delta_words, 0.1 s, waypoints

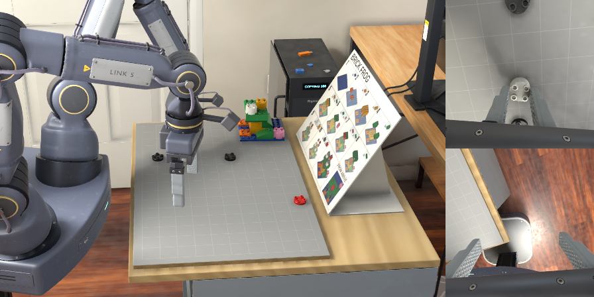R -64 743 1194, 0 100 0, -17 0 -99, 110. L -92 985 1761, 0 100 0, -8 0 -100, 29. Base. Camera 1031, 0 49 87, 100 -1 0

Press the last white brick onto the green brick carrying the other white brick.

R right 0 tipaway 0 L down 3 tipaway 0 B500500500
